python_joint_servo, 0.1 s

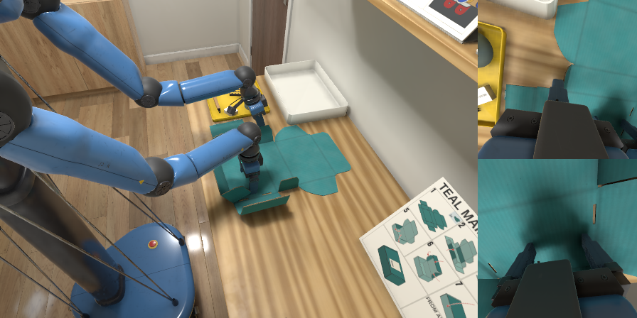R joints -25 25 61 0 -85 25, 530 -5 15, 0 0 -100, 0 -100 0, 93. L joints -1 25 71 1 -79 1, 644 199 79, 28 -3 -96, 0 -100 3, 0. Torso joints 748. Base. Camera 324 -628 867, 18 64 -75, 96 -28 -2
right.servo_j([-0.437, 0.431, 1.060, -0.001, -1.491, 0.437])
right.gripper.move(0.093)
left.servo_j([-0.020, 0.430, 1.236, 0.026, -1.385, 0.025])
left.gripper.move(0.000)
torso.move(0.748)
base.move(0.000, 0.000, 0.000)

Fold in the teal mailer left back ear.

right.servo_j([-0.437, 0.440, 1.011, -0.005, -1.452, 0.436])
right.gripper.move(0.094)
left.servo_j([-0.054, 0.441, 1.201, 0.045, -1.362, 0.062])
base.move(0.000, 0.000, 0.001)
